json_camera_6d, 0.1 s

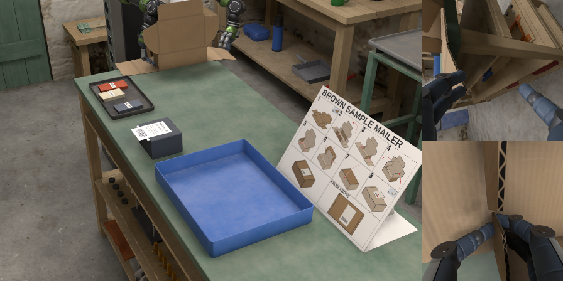R -244 -336 2392, 19 82 54, 89 -37 25, 0, tips 0 -5 142, 12 10 145, -12 8 146. L 59 -428 2653, -33 84 -43, 9 48 87, 70, tips 0 44 145, 12 -43 147, -12 -44 147. Base. Camera 1878, 0 -84 -54
{"right": {"position": [-0.244, -0.336, 2.392], "rotation": [-0.406, -0.434, 0.804, 0.894, -0.369, 0.252], "gripper": 0.000, "thumb": [0.000, -0.005, 0.142], "index": [0.012, 0.010, 0.145], "middle": [-0.012, 0.008, 0.146]}, "left": {"position": [0.059, -0.428, 2.653], "rotation": [-0.940, -0.246, 0.236, 0.094, 0.479, 0.873], "gripper": 0.070, "thumb": [0.000, 0.044, 0.145], "index": [0.012, -0.043, 0.147], "middle": [-0.012, -0.044, 0.147]}, "base": [0.000, 0.000, 0.000]}

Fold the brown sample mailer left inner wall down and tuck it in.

{"right": {"position": [-0.242, -0.327, 2.397], "rotation": [-0.406, -0.433, 0.804, 0.895, -0.367, 0.254], "gripper": 0.000, "thumb": [0.000, 0.016, 0.131], "index": [0.012, -0.010, 0.137], "middle": [-0.012, -0.011, 0.136]}, "left": {"position": [0.070, -0.410, 2.624], "rotation": [-0.948, -0.164, 0.271, 0.147, 0.531, 0.835], "gripper": 0.071, "thumb": [0.000, 0.045, 0.146], "index": [0.012, -0.043, 0.147], "middle": [-0.012, -0.043, 0.147]}, "base": [0.000, 0.000, 0.000]}
